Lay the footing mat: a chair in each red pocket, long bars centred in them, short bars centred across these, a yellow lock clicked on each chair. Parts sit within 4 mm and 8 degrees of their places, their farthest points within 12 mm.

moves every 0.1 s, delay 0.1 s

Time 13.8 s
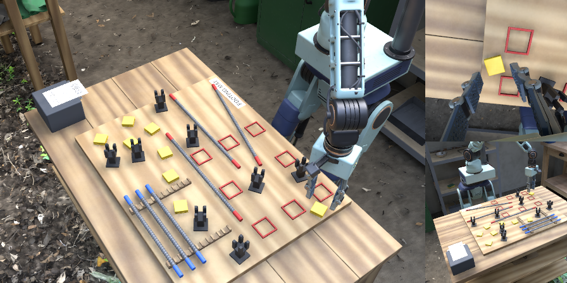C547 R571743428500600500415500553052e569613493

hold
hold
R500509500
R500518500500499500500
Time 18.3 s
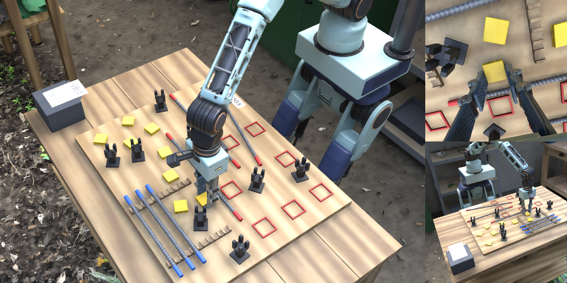C547 R499751434500600500441500581033e538633496

hold
R500501500500500500515
hold
hold
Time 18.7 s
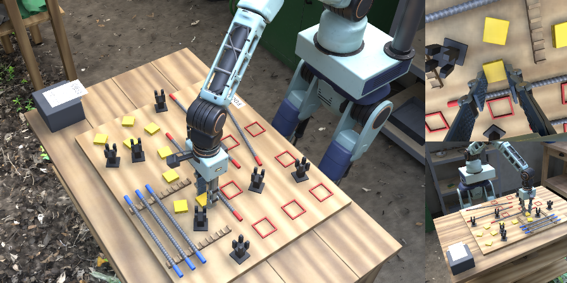C547 R499751434500600500441500581034e538633496

hold
hold
hold
R501498499
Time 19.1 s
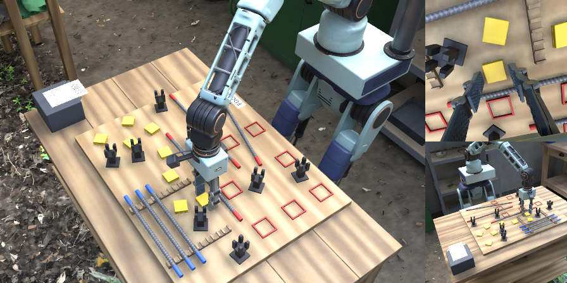C547 R498751434500600500441500581048e538633496

R501492500
R500481499
R499469498
R499465497500502500500
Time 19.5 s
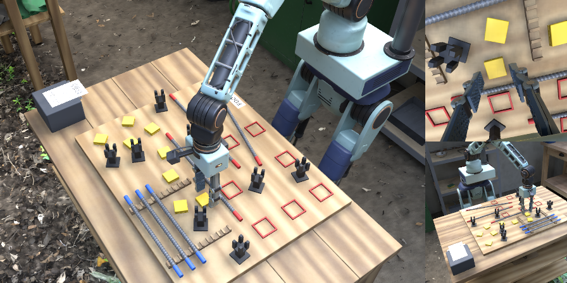C547 R499745433500600500441500581049e539631497

R499470495500507500500
R498476492500511499500
R498481490500515499500
R497487487501517500500
